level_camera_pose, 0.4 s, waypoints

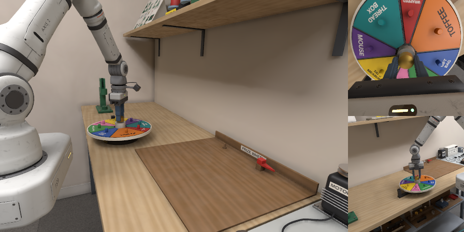R -245 268 942, 0 100 0, -9 0 -100, 35. Camera 374, 1 26 97, 100 -3 0
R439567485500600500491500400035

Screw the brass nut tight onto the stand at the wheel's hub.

R439567486500600501472501404001
